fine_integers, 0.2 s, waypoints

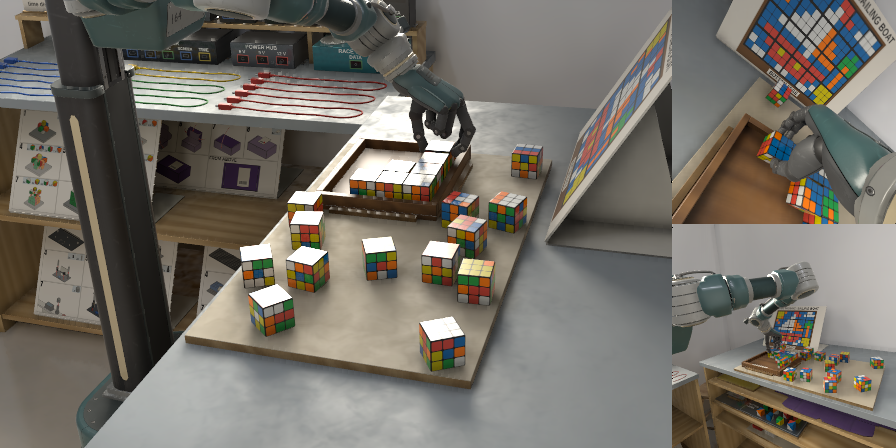R 556 -1 66, 1 0 -100, 100 2 1, 38, tips 15 21 124, 24 73 125, 6 73 125, -10 42 56, -22 42 51. Base. Camera 942 -1360 657, -35 82 -46, 93 36 -6
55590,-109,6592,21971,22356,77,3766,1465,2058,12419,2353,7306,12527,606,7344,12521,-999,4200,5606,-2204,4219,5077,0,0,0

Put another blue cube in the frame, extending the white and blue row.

55604,-175,6335,21971,22357,91,2386,1466,2156,12420,2357,7258,12534,607,7344,12521,-1005,4257,5603,-2154,4178,5097,0,-14,-1
